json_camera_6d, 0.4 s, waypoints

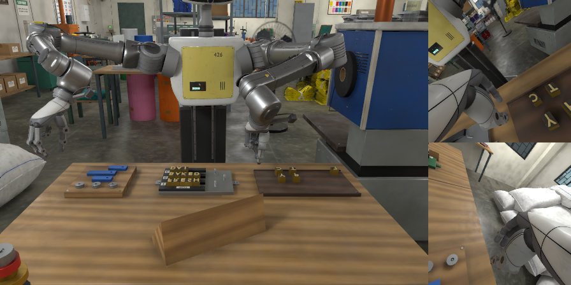R -477 20 955, 0 94 34, -69 25 -68, 29, tips 15 28 134, 25 73 135, 7 73 135, -11 44 72. L 144 48 1060, 0 94 35, 7 35 -93, 13, tips 15 -30 134, 17 -72 136, 7 -47 80, -11 -43 71. Base. Camera 478, 0 -94 -34
{"right": {"position": [-0.477, 0.020, 0.955], "rotation": [0.720, 0.235, -0.652, -0.694, 0.247, -0.677], "gripper": 0.029, "thumb": [0.015, 0.028, 0.134], "index": [0.025, 0.073, 0.135], "middle": [0.007, 0.073, 0.135], "ring": [-0.011, 0.044, 0.072]}, "left": {"position": [0.144, 0.048, 1.060], "rotation": [0.997, -0.025, 0.070, 0.075, 0.353, -0.933], "gripper": 0.013, "thumb": [0.015, -0.030, 0.134], "index": [0.017, -0.072, 0.136], "middle": [0.007, -0.047, 0.080], "ring": [-0.011, -0.043, 0.071]}, "base": [0.000, 0.000, 0.000]}

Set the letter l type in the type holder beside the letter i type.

{"right": {"position": [-0.477, 0.020, 0.955], "rotation": [0.720, 0.236, -0.652, -0.694, 0.246, -0.677], "gripper": 0.029, "thumb": [0.014, 0.028, 0.134], "index": [0.026, 0.073, 0.135], "middle": [0.007, 0.073, 0.135], "ring": [-0.011, 0.044, 0.072]}, "left": {"position": [0.301, 0.053, 1.066], "rotation": [0.997, -0.026, 0.072, 0.076, 0.356, -0.931], "gripper": 0.014, "thumb": [0.015, -0.030, 0.134], "index": [0.016, -0.072, 0.135], "middle": [0.007, -0.047, 0.079], "ring": [-0.011, -0.044, 0.071]}, "base": [0.000, 0.000, 0.000]}
